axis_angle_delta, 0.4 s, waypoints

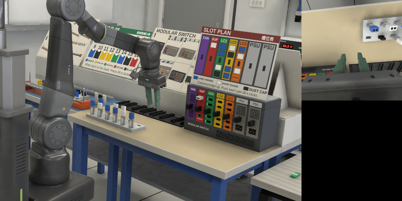R 453 -192 127, 21 -5 -98, 21 98 0, 30. Base. Camera -1108 -1046 574, 85 47 -24, 50 -86 7

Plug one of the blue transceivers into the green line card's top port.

position: -2.7 6.8 -1.1; rotation: 0.21 0.98 0.00 28.4
base: 0.0 0.0 0.0
